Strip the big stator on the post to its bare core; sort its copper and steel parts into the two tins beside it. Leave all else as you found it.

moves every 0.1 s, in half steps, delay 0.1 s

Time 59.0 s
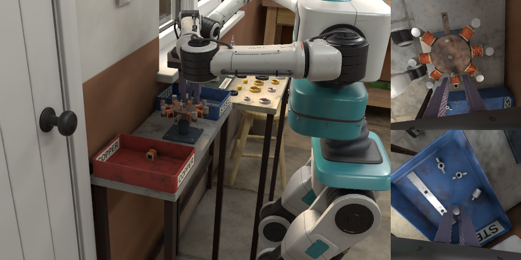C527 R500655609481598506413486452014e558558658 L500641567503600509404500529032e505578486

hold
R500500500
R500500500500500500516 L500500500500500500468
hold
hold
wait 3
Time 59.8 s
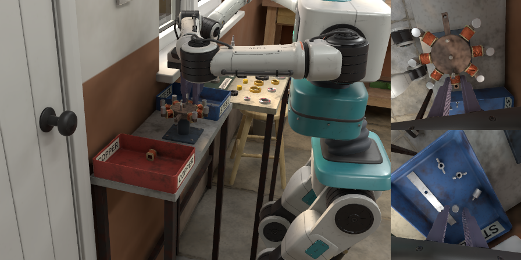C527 R500655609481598505413486452030e558559658 L501641567503600510404500529021e505579486

L500500502
L501500510
L504500518
L508500531
L512500541
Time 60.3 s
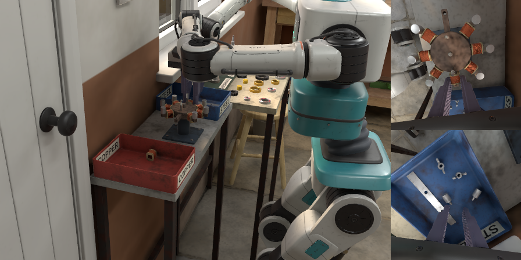C527 R500654609481598506413486452030e558559658 L501641569503600509404500529021e506579488

L512500541
L511500537
L508500531
R500496500 L508492527
R500476500 L504468512e501478506
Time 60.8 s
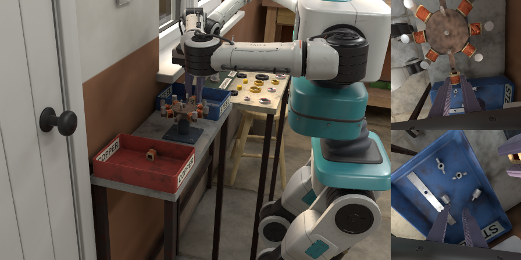C527 R500654609481598506413486452030e558559658 L504640578503600509404500529021e507578496

R500450498 L500440500e498462500
R501428492e510488503 L499420492e498456498
R501418482e509462495 L493420479e494460487
R502424459499502496500e489448475 L478448440498500500500e489474451
R505436433499500494500e470458462 L464480402496500501500
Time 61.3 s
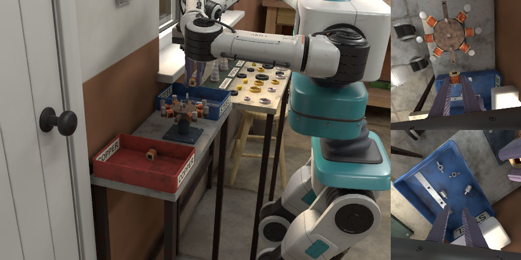C527 R500638606481598505413486452030e561553658 L503623575503600509404500529021e507569496

R505450417499500492500e459466453 L458494387496500501500
R504458411499500492500 L460500386496500501500
R506464408497500494500 L462502386494500501500
R505468406497500494500 L460502386
R505478406497500492500 L458506389496500501500
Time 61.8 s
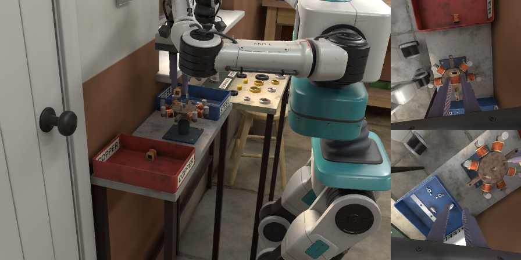C527 R502625582487599504412491453030e550543644 L492622544501600506404499529021e505570470

R507488402497500492500e456488427 L458514387494500501500e520504414
R507494402497500492500e459490423 L460522388e525506420
R505498402497500492500e463496424 L463530392496500501500e528510423
R506500400497500492500 L461536392494500501500
R507502402497500492500 L461538394
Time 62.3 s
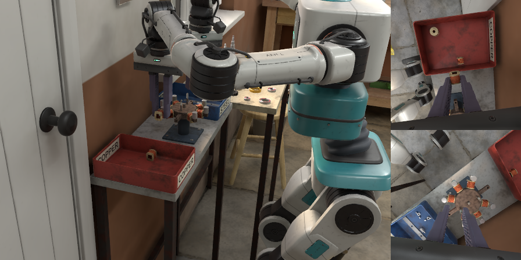C527 R503622555495600502412497453030e538540624 L481628513501600503404500529021e511572446

R506510408495500495500 L464542398496500501500
R503518423495500497500 L468548412496500503500
R502532453498500498500 L480560446
R501542480 L491568479
R499546496 L497570494
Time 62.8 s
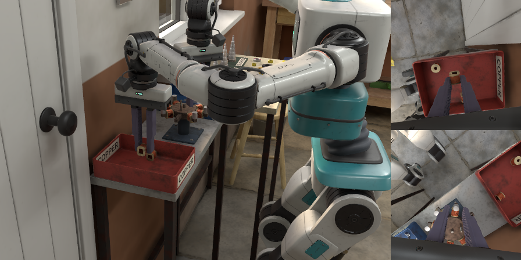C527 R505628536500600501412500453030e531544605 L473642491500600500404500529021e519577432

R498544502 L500564500e500516502
R500538500 L500550502e500512502
R500528500 L500534502
R500514500 L502518500
L500504500
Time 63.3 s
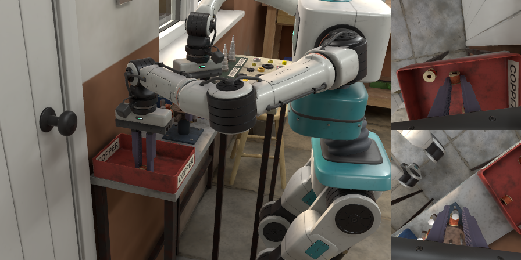C527 R505638536500600500412500453030e529550604 L473656491500600500404500529021e520583432

hold
hold
R500500500500500498470 L500500500500500500511
hold
hold
hold
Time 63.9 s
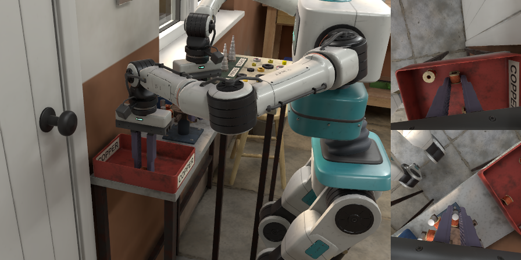C527 R505638536500600500412500453014e529550604 L473656491500600500404500529032e520583432

R500498500
R500492500
R500486500 L500492500
R500478500 L500464500
R500472500 L503434504500498500500
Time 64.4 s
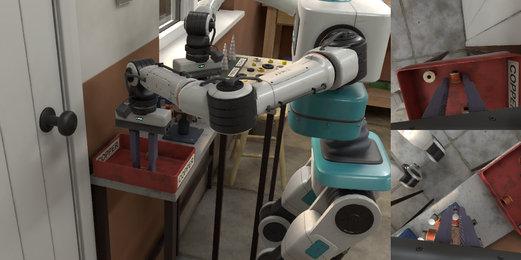C527 R505636536500600500412500453014e529550604 L473655491500600500404500529032e520583432

R500470500e506478499 L510412517500492500500
R500464502 L523408535500484500500
R499448504500498500500 L541432565500470498500
R498440516500494502500 L556462587500458498500
R494458555503484504500 L562476598500454500500e469488553
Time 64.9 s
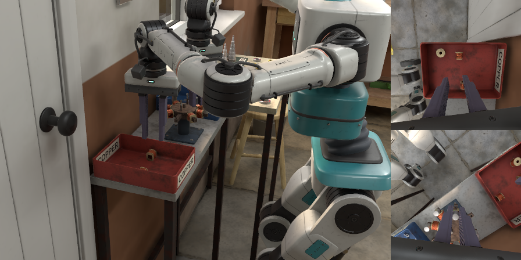C527 R504625536500600500412500452014e531544605 L479634501500600500401500512032e517576435

R489484592503474506500 L564480600500454500500
R485498613503468508500 L565482602500452498500
R488504615505466507500 L562486600500452498500
R487504613507466507500 L562496596500454500500
R487508613507466507500e546508583 L554512585502460500500e482500573
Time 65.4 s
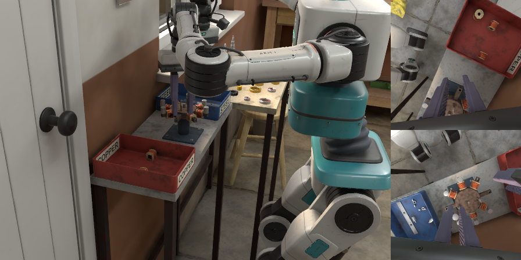C527 R501621563493600501429496430014e538542626 L497629529499600499405499468032e508574454

R485516613507468507500 L533534552502474498500
R485526611507468507500 L513548520502488498500
R486538607509470507500 L503546504
R488546601509470507500 L500536500
R489552592507472505500e543528549 L500520500
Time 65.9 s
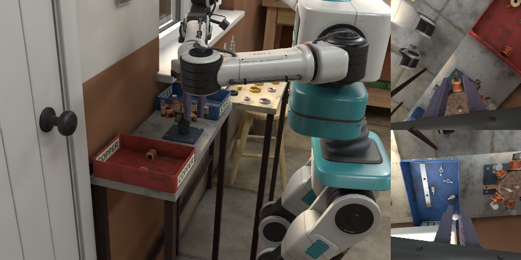C527 R497628594485599504453497412014e551548648 L503639539500600500412500453032e506577464

R491558578507478505500
R494564547505486503500
R499568520502494502500
R499566506
R500560502
